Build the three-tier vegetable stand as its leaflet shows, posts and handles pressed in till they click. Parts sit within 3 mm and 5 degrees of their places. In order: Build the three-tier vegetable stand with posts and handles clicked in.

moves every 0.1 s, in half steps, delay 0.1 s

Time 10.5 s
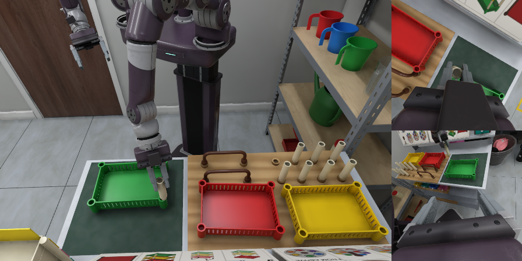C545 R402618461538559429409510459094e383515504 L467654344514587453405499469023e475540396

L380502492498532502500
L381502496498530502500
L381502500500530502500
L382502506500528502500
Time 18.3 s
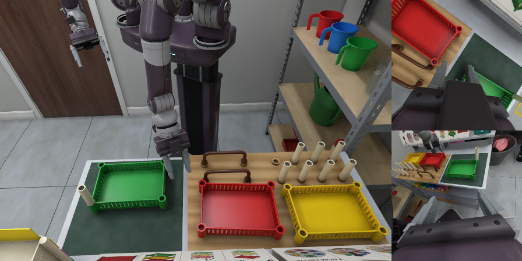C545 R401618461539558429409510459094e383515504 L486656357520587456410498456046e480538398

L615506523500466498500
L615508521500468500500
L613510523502468500500
L614510525502468498500
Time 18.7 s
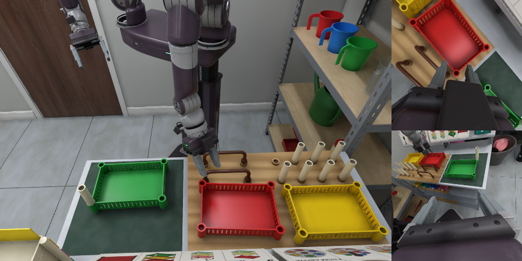C545 R402618461539558429409510459094e383515504 L511658361529588462423498436046e494538394

L612510527500470498500
L612512527500472500500
L612512527500474500500
L612512529502474498500
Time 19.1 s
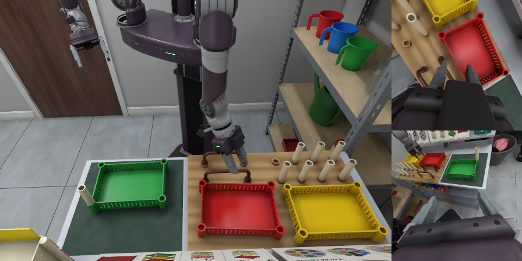C545 R402618461539559429409510459094e383515504 L534661366536588470438498421046e511540392

L610512530502476498500
L608514530500478498500
L604514530500482498500
L600512529500484498500
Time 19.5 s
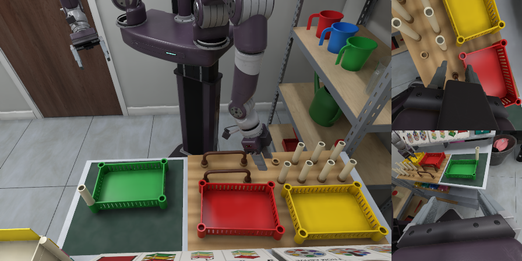C545 R402618461539559429409510459094e383515504 L558664372541588477452499412046e529544393

L579508523500488500500
L554506516500492500500
L527502511
L509500505500498498500
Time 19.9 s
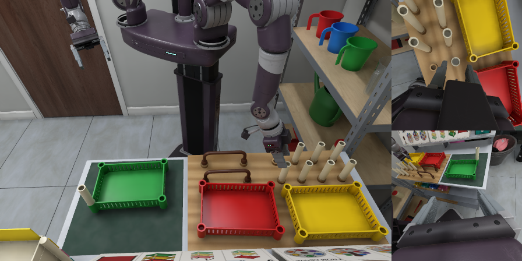C545 R402617461538559429409510459094e383515504 L573666376542588480459499409046e542546396

hold
hold
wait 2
L498498502
hold
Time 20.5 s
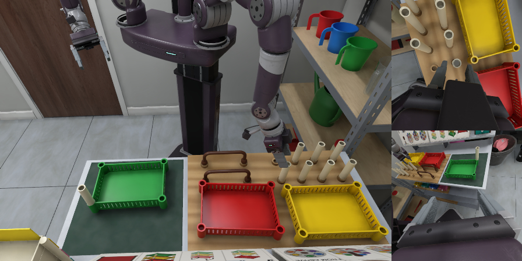C545 R402618461538559429409510459094e383515503 L573666376543588480459499409046e543547397

hold
hold
L504510500
L510522497
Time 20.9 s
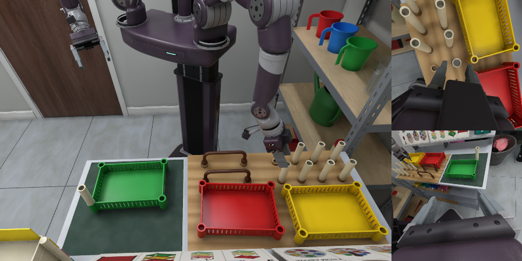C545 R402618461538559429409510459094e383515503 L573666376543588480459499409046e543546396

L515532494
L519536492500502500500
L517532494
L513524494500500500460
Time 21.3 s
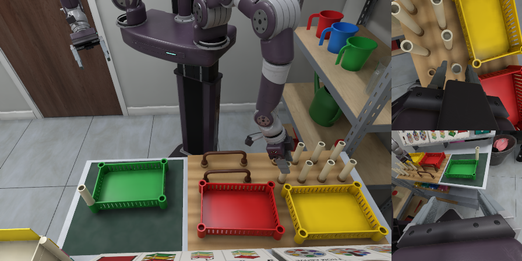C545 R402618461538559429409510459094e383515504 L576674374543588480459500409046e545553395

L508512497500500500460
L502504500500500500466
hold
hold
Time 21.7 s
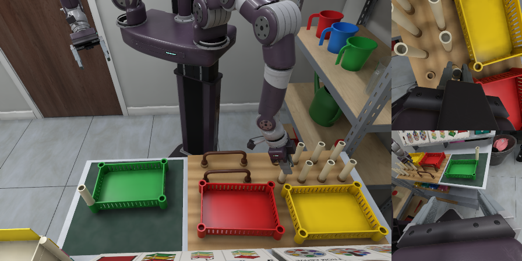C545 R402618461538559429409510459094e383515503 L578676373543588480459500409023e547557395

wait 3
L498482502
L496460502
L484442498500502500500
L465436494500506500500
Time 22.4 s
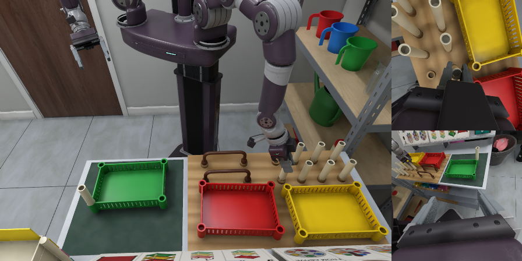C545 R402618461538559429409510459094e383515503 L577672373543588480459500409023e546553396

L436440487500512500500
L413450482500516500500
L403458477500520500500
L401462475500524500500
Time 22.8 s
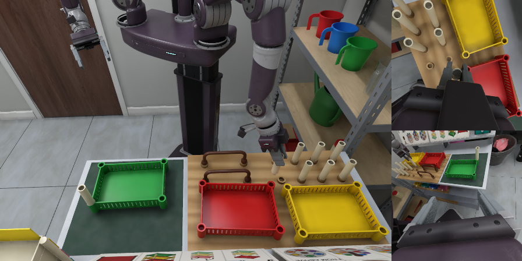C545 R402618461538559429409510459094e383515503 L565660371542588476452499413023e536541395

L399472475500528502500
L397484476500532502500
L394494474500534502500
L392502474500534502500
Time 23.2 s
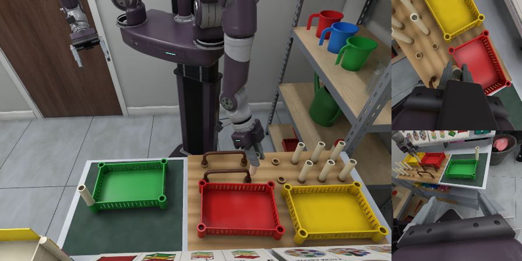C545 R402618461538559429409510459094e383515503 L543654365536588469435500424023e520535395

L392504474498536502500
L390506474498538502500
L391504476500538502500
L391504476500536502500
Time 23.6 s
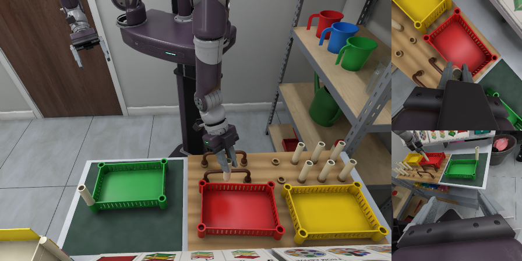C545 R402618461538559429409510459094e383515503 L520655360527588460418499443023e505536394

L391504476498536502500
L391504476498534502500
L393504476500532502500
L393504476500530502500
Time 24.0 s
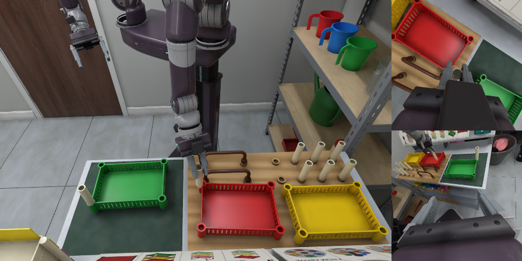C545 R402618461538559429409510459094e383515503 L496656355516588455406499466023e492538395

L395504476500526502500
L401502477500522502500
L422502483498516502500
L447500490498510502500
